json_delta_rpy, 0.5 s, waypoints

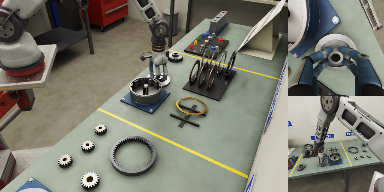R 787 -6 904, 0 0 -100, -22 98 0, 20, tips 18 -19 147, 18 17 147, -18 21 147, -18 -22 147. Base. Camera 585 -927 1524, 11 78 -62, 99 -15 -1

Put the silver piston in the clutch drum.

{"arm": {"position": {"x": 0.9, "y": 0.1, "z": 14.9}, "rotation": {"roll": 0.2, "pitch": 0.4, "yaw": -0.6}, "grip": 0.00, "thumb": {"thumb_x": -0.5, "thumb_y": 15.9, "thumb_z": -5.7}, "index": {"index_x": 0.0, "index_y": -18.2, "index_z": -7.7}, "middle": {"middle_x": 0.0, "middle_y": -21.8, "middle_z": -8.4}, "ring": {"ring_x": 0.0, "ring_y": 21.0, "ring_z": -7.0}}, "base": {"forward": -0.1, "left": -0.2, "turn_left": 0.0}}
